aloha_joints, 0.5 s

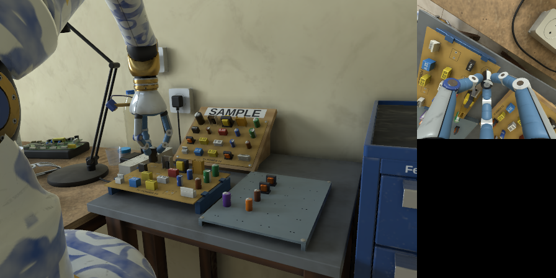R joints -23 52 8 66 -7 62 30, 586 270 65, 0 1 -100, 100 1 0, 18, tips 0 -16 147, 15 9 146, -16 10 146. Torso joints 512. Base. Camera -13 -245 277, 84 49 -24, 49 -87 -5
[-0.399, 0.910, 0.137, 1.155, -0.116, 1.080, 0.526, 0.13, 0.000, -0.016, 0.147, 0.015, 0.009, 0.146, -0.016, 0.010, 0.146, 0.512, 0.000, 0.000, 0.000]

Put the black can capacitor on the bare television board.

[-0.406, 0.908, 0.129, 1.181, -0.116, 1.048, 0.549, 0.02, 0.000, -0.009, 0.144, 0.009, 0.006, 0.144, -0.008, 0.004, 0.142, 0.512, 0.000, 0.000, 0.000]
